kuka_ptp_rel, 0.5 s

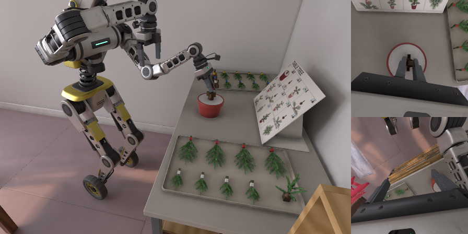R joints 117 13 -91 87 -64 97 -105, 403 0 1085, 0 0 -100, 0 100 0, 110. L joints 51 -15 13 77 -19 -94 172, 638 188 923, 51 1 -86, 2 -100 0, 17. Torso joints 364. Base. Camera 931 -713 1376, -40 72 -56, 87 49 1

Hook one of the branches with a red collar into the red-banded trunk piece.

R: PTP_REL {A1 0.05, A2 0.05, A3 0.03, A4 0.12, A5 0.02, A6 -0.01, A7 0.08}
L: PTP_REL {A1 -1.64, A2 -0.75, A3 -0.42, A4 4.98, A5 -0.48, A6 -2.96, A7 -1.01}
L: GRIP(36.2)
